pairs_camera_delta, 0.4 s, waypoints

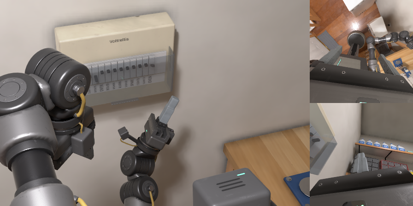R 49 -4 1360, 47 -83 -30, 8 38 -92, 0. L -149 123 892, -3 77 64, 45 -56 69, 110. Camera 2225, 3 -77 -64

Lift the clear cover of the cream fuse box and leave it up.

R: position x=-65 y=+29 z=+79 rotation rx=-13.9 ry=+1.1 rz=-22.2 | L: position x=+0 y=+0 z=+0
